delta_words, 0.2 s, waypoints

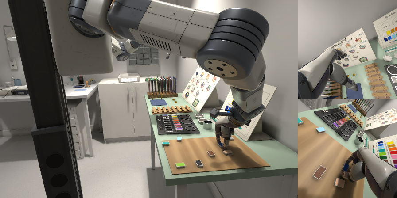R 285 380 630, 0 100 -1, -10 1 99, 14, tips 15 26 124, 15 67 125, 6 44 72, -10 40 64, -21 39 57. L 169 50 1107, 0 100 0, -94 0 -34, 96, tips 15 12 123, 21 -106 124, 4 -106 125, -13 -107 122, -28 -104 102. Base. Camera 398, -1 28 96, 100 3 0

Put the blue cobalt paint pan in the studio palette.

R left 3 up 16 away 4 cw 3 close 14t501508498i501493498m500500497r500500497l501501497 L right 0 B500500500
